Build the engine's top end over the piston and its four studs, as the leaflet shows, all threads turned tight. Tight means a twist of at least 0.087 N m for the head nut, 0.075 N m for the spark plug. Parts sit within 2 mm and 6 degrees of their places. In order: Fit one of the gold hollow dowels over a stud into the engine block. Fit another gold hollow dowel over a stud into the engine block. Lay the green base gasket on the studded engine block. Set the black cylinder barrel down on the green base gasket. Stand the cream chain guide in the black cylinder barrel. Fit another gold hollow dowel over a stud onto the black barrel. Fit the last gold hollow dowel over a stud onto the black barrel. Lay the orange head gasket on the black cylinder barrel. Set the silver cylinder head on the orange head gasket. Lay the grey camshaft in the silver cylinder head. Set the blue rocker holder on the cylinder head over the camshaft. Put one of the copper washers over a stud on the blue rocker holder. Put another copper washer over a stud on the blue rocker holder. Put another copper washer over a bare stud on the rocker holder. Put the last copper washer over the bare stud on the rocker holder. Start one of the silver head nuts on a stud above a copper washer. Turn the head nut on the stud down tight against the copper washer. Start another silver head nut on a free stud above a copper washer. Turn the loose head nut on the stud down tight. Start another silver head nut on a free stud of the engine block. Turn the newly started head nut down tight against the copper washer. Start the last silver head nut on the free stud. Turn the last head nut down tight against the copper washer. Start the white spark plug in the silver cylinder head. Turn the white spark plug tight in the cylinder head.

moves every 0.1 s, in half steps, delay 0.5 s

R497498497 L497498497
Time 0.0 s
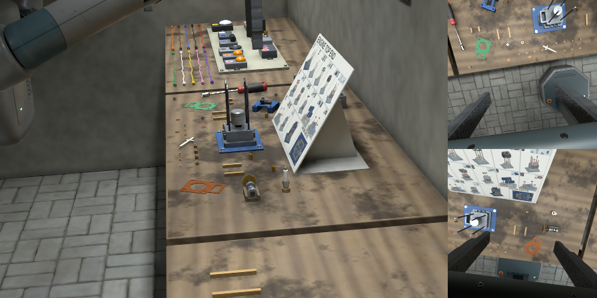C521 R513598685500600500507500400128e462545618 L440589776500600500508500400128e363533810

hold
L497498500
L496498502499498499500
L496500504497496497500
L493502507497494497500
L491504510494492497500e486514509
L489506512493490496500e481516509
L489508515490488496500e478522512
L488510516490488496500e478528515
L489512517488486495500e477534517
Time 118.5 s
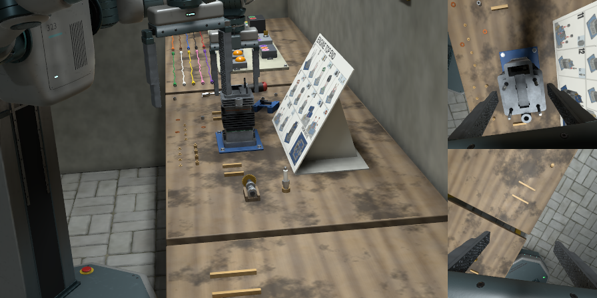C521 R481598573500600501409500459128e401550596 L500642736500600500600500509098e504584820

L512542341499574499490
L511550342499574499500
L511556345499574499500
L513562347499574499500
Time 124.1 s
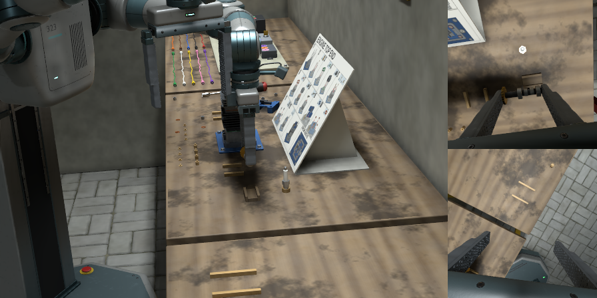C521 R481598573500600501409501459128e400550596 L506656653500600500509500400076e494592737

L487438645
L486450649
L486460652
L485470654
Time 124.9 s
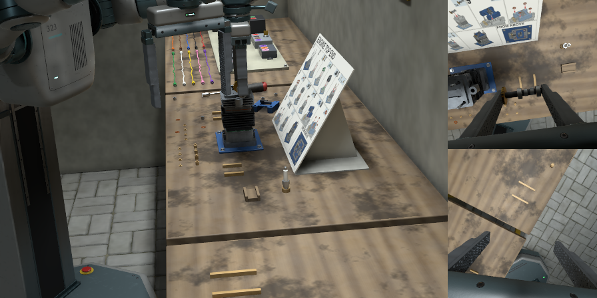C521 R481598573500600501409501459128e400550596 L504628693500600499509499400076e507576775

L487530624
L490542585
L494550548
L495544520
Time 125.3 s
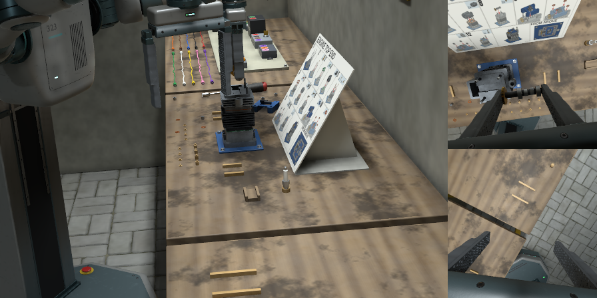C521 R481598573500600501409501459128e401550596 L502625718500600499509499400076e507576799

L499532507
L497516503
hold
hold
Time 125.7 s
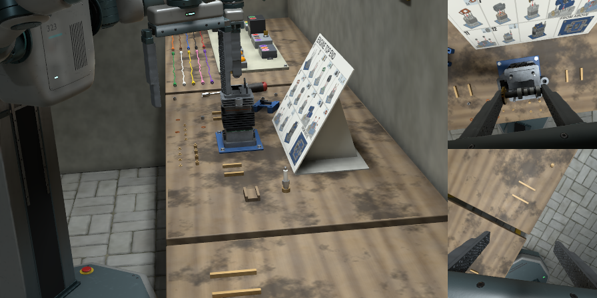C521 R481598573500600501409501459128e401550596 L500629736500600499509499400076e504579820

hold
hold
hold
hold
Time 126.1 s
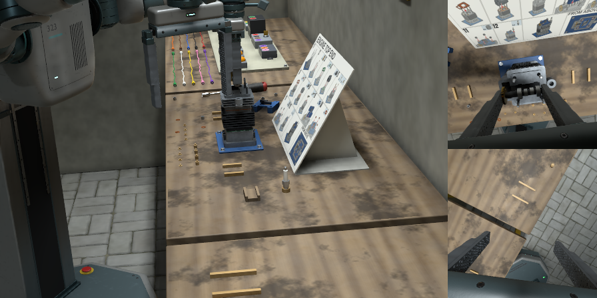C521 R481598573500600501409500459128e401550596 L500636739500600500509500400076e503583823

L499498499
L497498497
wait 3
L497508500
L496520502
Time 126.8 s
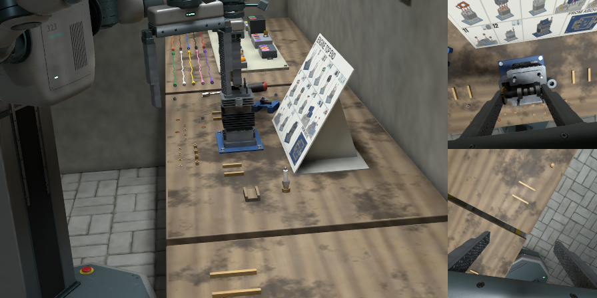C521 R481598573500600501409500459128e401550596 L500636739500600500509500400076e503583823

L496528502
L497526503
L499520501
L499514501
L499510501
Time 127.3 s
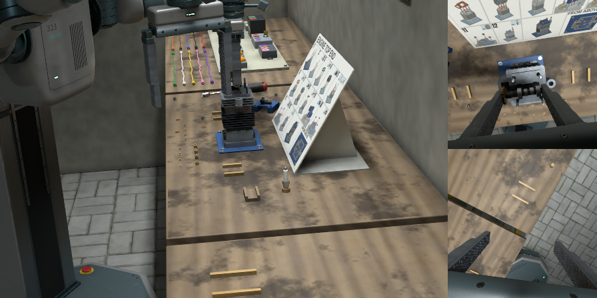C521 R481598573500600501409500459128e401550596 L500636738500600500509500400076e503584822

hold
hold
hold
hold
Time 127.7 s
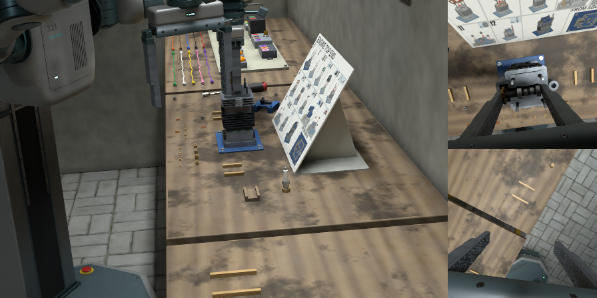C521 R481598573500600501409500459128e401550596 L500641738500600500509500400076e503586823

L497502500500500500510
L497502500500500500508
hold
L499498501
L499494501
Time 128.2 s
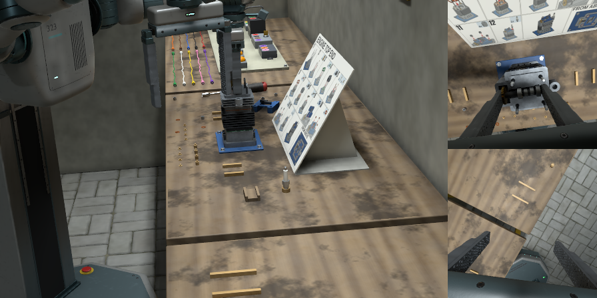C521 R481598573500600501409501459128e401550596 L500642738500600500509500400076e503587823

L499470501
L500442506500498500500e499466501
L507418528500486500500
L516412560500472500500
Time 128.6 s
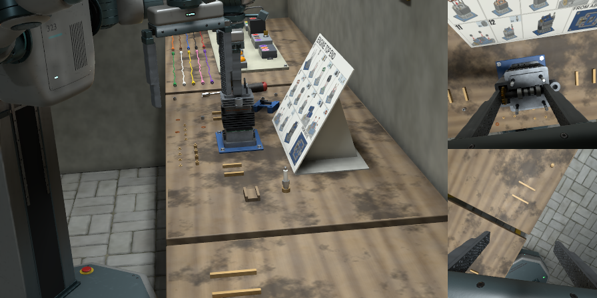C521 R481598573500600501409500459128e401550596 L500643738500600500509500400084e503587823

L527436601500460500500
L536470630500454500500
L541506645500450500500
L542526650501448499500e431522621
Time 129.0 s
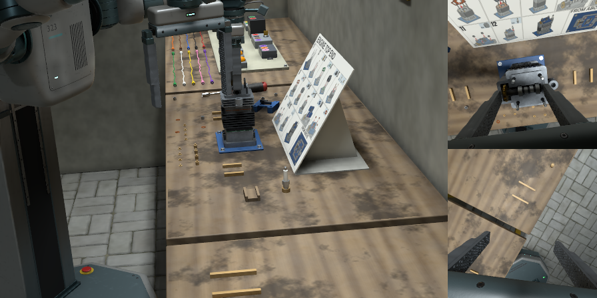C521 R481598573500600501409500459128e401550596 L500638739500600500509500400084e503585823

L542542647501448499500e425522615
L539554644501448499500
L539566638500448500500
L537576634500448500500
